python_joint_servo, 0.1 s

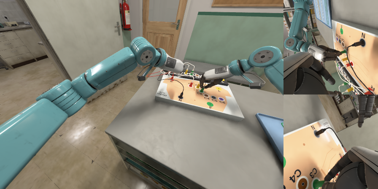R joints 74 57 -40 87 91 -76 -54, 605 -337 72, 29 -9 -95, 35 94 1, 0, tips 13 37 124, 16 55 125, 7 44 65. L joints 93 4 -63 80 64 -50 -58, 621 -152 162, 78 -29 -56, 35 94 0, 9, tips 15 -30 125, 15 -64 125, 7 -44 74. Torso joints 192. Base. Head 0 43. Camera 201 1 389, 73 0 -68, 0 -100 0
right.servo_j([1.294, 0.994, -0.694, 1.521, 1.581, -1.326, -0.951])
right.gripper.move(0.000)
right.move_thumb(0.013, 0.037, 0.124)
right.move_index(0.016, 0.055, 0.125)
right.move_middle(0.007, 0.044, 0.065)
left.servo_j([1.615, 0.064, -1.105, 1.403, 1.122, -0.880, -1.018])
left.gripper.move(0.009)
left.move_thumb(0.015, -0.030, 0.125)
left.move_index(0.015, -0.064, 0.125)
left.move_middle(0.007, -0.044, 0.074)
torso.move(0.192)
base.move(0.000, 0.000, 0.000)
head.move(0.001, 0.751)

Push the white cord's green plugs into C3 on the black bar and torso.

right.servo_j([1.282, 0.991, -0.702, 1.509, 1.577, -1.323, -0.960])
right.move_thumb(0.016, 0.044, 0.122)
right.move_index(0.018, 0.048, 0.123)
right.move_middle(0.006, 0.045, 0.066)
left.servo_j([1.617, 0.060, -1.105, 1.395, 1.125, -0.880, -1.022])
left.move_thumb(0.015, -0.029, 0.125)
left.move_index(0.015, -0.063, 0.125)
left.move_middle(0.006, -0.043, 0.074)
head.move(0.003, 0.749)
